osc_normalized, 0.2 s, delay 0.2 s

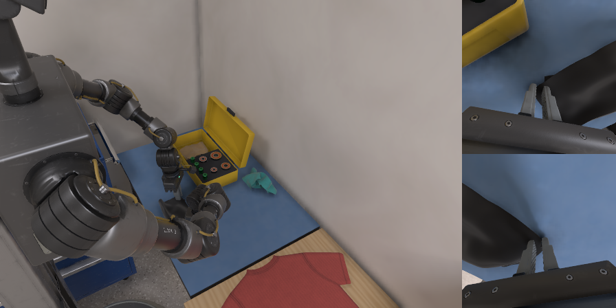R 425 30 15, 4 4 -100, 74 -67 0, 13. L 427 249 15, 10 -10 -99, -66 -75 1, 12. Base. Camera 88 -672 1072, 41 64 -65, 85 -52 3

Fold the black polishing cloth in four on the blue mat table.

[-0.011, 0.012, 0.000, 0.000, 0.000, 0.000, 0.91, -0.012, -0.013, 0.000, -0.006, 0.001, 0.000, 0.90, 0.000, 0.000, 0.000]
